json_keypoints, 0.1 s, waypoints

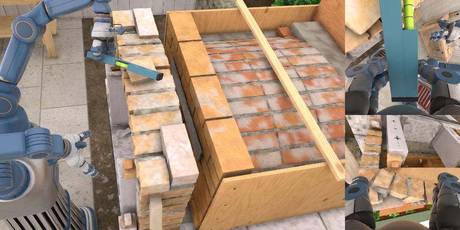R 364 -213 581, 53 25 -81, -17 97 18, 115, tips 0 -72 115, 15 71 117, -15 71 118. L 449 132 707, -11 -59 -80, -46 -69 56, 43, tips 0 34 115, 14 -32 117, -15 -32 117. Camera 442 -788 1513, 20 59 -78, 97 -21 9
{"right": {"points": [299.5, -242.6, 678.4, 375.3, -278.1, 569.2, 351.9, -147.8, 593.6], "thumb": [0.0, -72.1, 115.3], "index": [15.1, 70.5, 117.5], "middle": [-15.1, 70.8, 117.5]}, "left": {"points": [461.3, 202.4, 803.5, 433.9, 110.3, 724.8, 463.3, 153.9, 689.2], "thumb": [0.0, 34.3, 114.8], "index": [14.3, -31.9, 117.1], "middle": [-15.3, -31.6, 116.9]}}

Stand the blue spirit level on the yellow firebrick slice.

{"right": {"points": [299.4, -242.9, 678.0, 376.0, -278.3, 569.3, 352.4, -148.0, 593.6], "index": [15.1, 70.1, 117.2], "middle": [-15.1, 70.7, 117.6]}, "left": {"points": [462.7, 212.0, 792.9, 447.9, 111.9, 724.0, 463.1, 144.3, 690.9], "thumb": [0.0, 12.9, 105.0], "index": [15.2, -12.8, 109.1], "middle": [-13.3, -13.6, 109.9]}}
